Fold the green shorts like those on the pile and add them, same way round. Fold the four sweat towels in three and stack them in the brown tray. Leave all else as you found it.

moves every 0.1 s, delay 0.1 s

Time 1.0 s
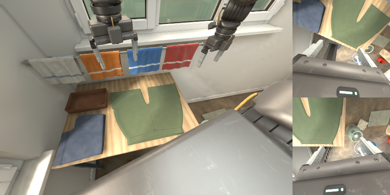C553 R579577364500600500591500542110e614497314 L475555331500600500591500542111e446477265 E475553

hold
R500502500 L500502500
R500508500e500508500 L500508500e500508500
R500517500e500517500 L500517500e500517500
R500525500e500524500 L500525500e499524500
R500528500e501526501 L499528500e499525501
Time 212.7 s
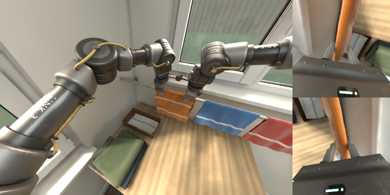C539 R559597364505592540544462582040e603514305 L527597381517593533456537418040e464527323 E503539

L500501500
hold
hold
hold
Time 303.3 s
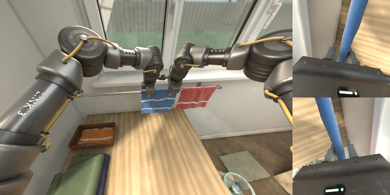C539 R539601386496593537492462592034e582522317 L503602383497593538509538408035e456521323 E503539

R499496504 L499497504
R500498503 L499498504
hold
R500498502 L499498503
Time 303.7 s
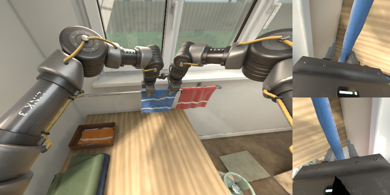C539 R538600387496593537491463592035e581522317 L503601384497593538509538408036e457521323 E503539

R500497502 L499496502
R500496501 L499494501
R500494500 L499492500
R500493500 L499492500
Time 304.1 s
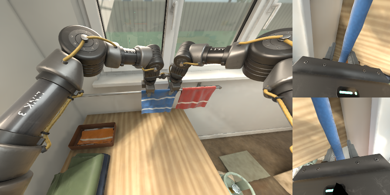C539 R538599387496593537491463592035e581521317 L503600384497593538509538408036e457521323 E503539

R500494501 L499493501
R500495501 L499494501
R500495501 L500493501
R500494501 L500493500
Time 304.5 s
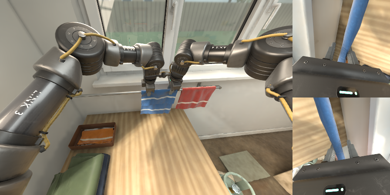C539 R539597386497593537491463592035e582520317 L503598383497593538509538408036e456519322 E503539

R500494500 L499492500
R499494500 L499493501
R499494501 L499493501
R499496501 L499494501
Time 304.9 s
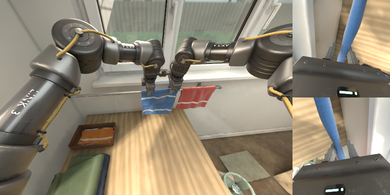C539 R539595385496593537492463592035e582519316 L503595382497593537509538408036e456518322 E503539

R500497502
hold
hold
R500499503500500500497 L499499503501500500497
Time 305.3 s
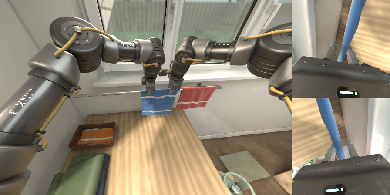C539 R539594385496593537491463592035e582518316 L503594381497593537509537408036e456517321 E503539

R500499503500500500497
L499499503501500500497
R500498503501500500497 L499498504500500500497
R500498504501500500497
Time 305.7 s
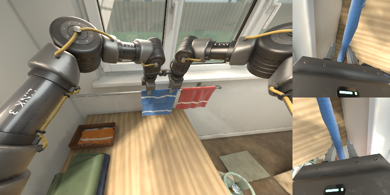C539 R539594385496593536491464593034e582518316 L503594381497593537509538408034e456517322 E503539

R499498504501500500497 L499499505501500500497
R499499505501501500497
R499499505501501500497 L498499506501500500497
R499499505501500500497 L498499506501500500500
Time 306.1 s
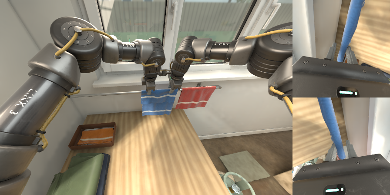C539 R539594385497593536491464593031e582518316 L503594381497593537509537407032e456517322 E503539

R499499506501500501497 L499498506501500500497
R499498506502500501497
R499498506502501500497 L499498507502500500497
R499498506501500500497 L498499507
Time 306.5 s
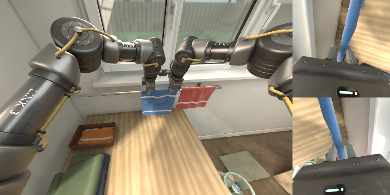C539 R539594385496593536491464593028e582519316 L503594381497593536509536407030e456517322 E503539

R499498507501500500497 L498499507502500500497
R499498507501500501497 L498499507501500499497
R499498507502501500497 L498498507501500500497
R499498507502501500497 L498498508501500500497
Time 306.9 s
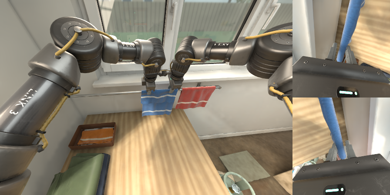C539 R539594385496593536491464593027e582519317 L503594381497593537509537407028e456517322 E503539

R499498508502500500497 L498498508502500500497
R499498508502500501497
R499498508501500501497 L498498508502500500497
R499498508502501500497 L498498508502500500497
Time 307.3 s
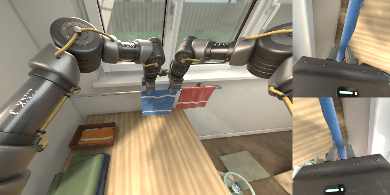C539 R539595385496593536491464593025e582519317 L503594381497593536509536407027e456517322 E503539

R499498508502500500497 L498498508502500500497
R499498508502500500497 L498498508502500500497
R499498508501500501497 L498498509501499500497
R499498508502501500497 L498498509501499500497
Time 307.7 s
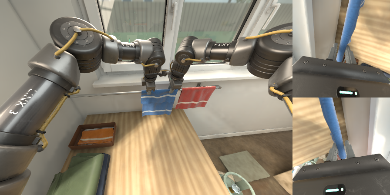C539 R539595385496593536491464593025e582519317 L503594381497593537508537407026e456517322 E503539

R499498509502501500497 L498498509502500500497
R499498509502500500497
R499498509502500501497 L498498509502500500497
R499498509502500501497 L498498509502500500497
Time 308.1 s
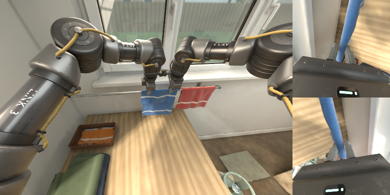C539 R539595385497593536491464593024e582519317 L503594381497593536508536407025e456517322 E503539

R499498509502501500497 L498498509502500500497
R499498509502501500497 L498498509502500499497
R499498509502500500497 L498498509502500499497
R499498509502500501497 L498498509502500500497
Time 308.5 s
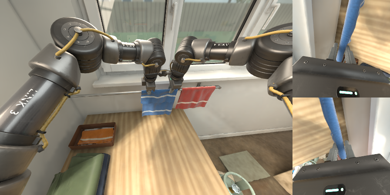C539 R539595385497593536491464593023e582519317 L503595381497593536509536407025e456517323 E503539

R499498509502500501497 L498498509502500500497
R499498509502501501497 L498498509502499500497
R499498509502501500497 L498498510502500500497
R499498509502500500497 L498498510502500500497
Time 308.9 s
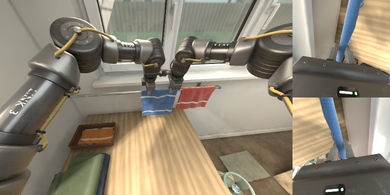C539 R539595384496593536491464593023e582519317 L503595381497593536509536407024e456517323 E503539

R499498509502500500497
R499498509502500500497 L498498510502499500497
R499498509502501500497 L498498510502500500497
R499498509502501501497
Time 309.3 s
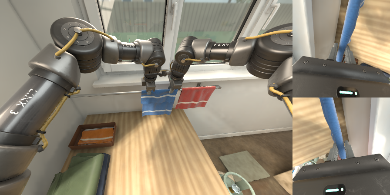C539 R539595384497593536491464593022e582519317 L503595381497593536509536407024e456517323 E503539

R499498510502500501497 L498498510502500500497
R499497510502500501497 L498498510502500500497
R499497510502500500497
L498498510502500500497
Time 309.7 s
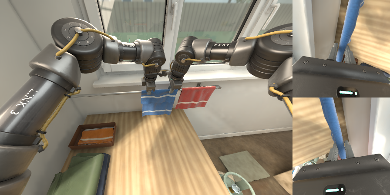C539 R539595385496593535491464593022e582519317 L503595381497593536508536407024e456517323 E503539

hold
hold
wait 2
L498498510502500499497
hold
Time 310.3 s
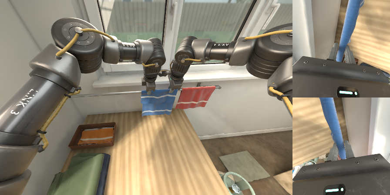C539 R539595384497594535491465593022e582519317 L503595381497593536508536407024e456517323 E503539

L498498510502500500497
L498498510502499500497
R499498509 L498498509502499500497
R499498507 L498499507
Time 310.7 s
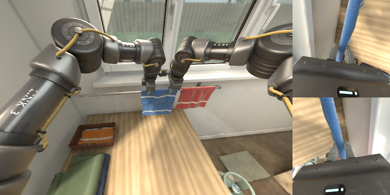C539 R539595384497594535491465593022e582519317 L503595381497593536509536407024e456517323 E503539

R499499506502501501497 L498499506502500500497
R499499505502501501497 L498500505502500500497
R499500504502500500497 L498500505502500500497
R499500504502500500497 L498500504502500500497
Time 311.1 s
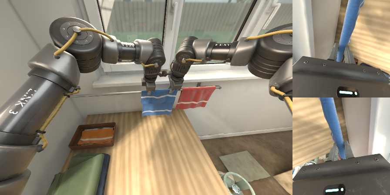C539 R539595384496593536492464593020e583519316 L503595380497593536509537407021e456517322 E503539

R500500503 L499501503501500500497
R500501502501500500497 L499501502501500500497
R500501502501500500497 L499501502501500500497
R500501502500500500497 L499501502501500500497
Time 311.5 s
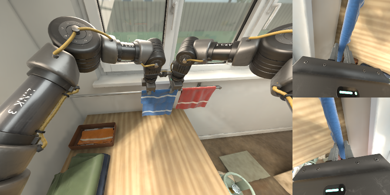C539 R539595383497593537491463592019e584519316 L503595379497593537509537408020e455517322 E503539

R499501502500501501497 L499501502500500500497
R499501502500501500497 L499501502500500500497
L499501502500500500497
hold
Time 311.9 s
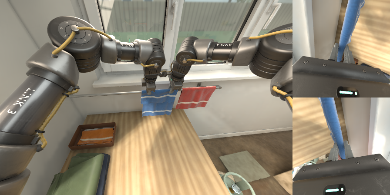C539 R539595383497593537492463593019e584519316 L503595379497593537509538408019e455517322 E503539

L499501502500500500497
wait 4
R500500501 L499500501
R500498500 L499499501
R500497500500500501497 L499498500500500500497
R500496499500500501497 L499496500
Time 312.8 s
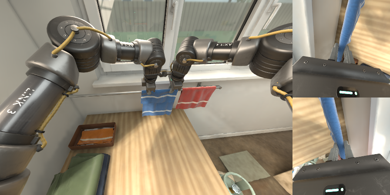C539 R539595383497593537491463593019e584518315 L503595379497593537509537408019e455516321 E503539

R500496499501500500497 L499496499501500500497
R500495499501500500497 L499495499501500500497
R499495499500500500497 L499495500500500500497
R499495499500500500497 L500495499500500500497
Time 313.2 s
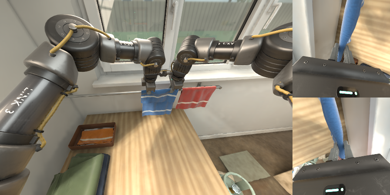C539 R539594382496593537491463592018e584518314 L503594379497593538509538408019e454516321 E503539

R499495499501500500497 L500494499501500500497
R500495499501500500497 L500494499
R500495499500500500497 L500495500
R500496499500500500497 L500496500500500500497
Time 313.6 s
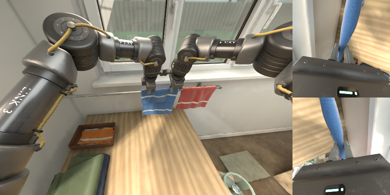C539 R539592382496593537491463592018e585517314 L503592378497593537509538408018e454515321 E503539

R500499500500500500497 L500498501500500500497
R500499501 L500499500500500500497
R500498500500500500497 L500499500500500500497
R500498499 L500499500500500500497
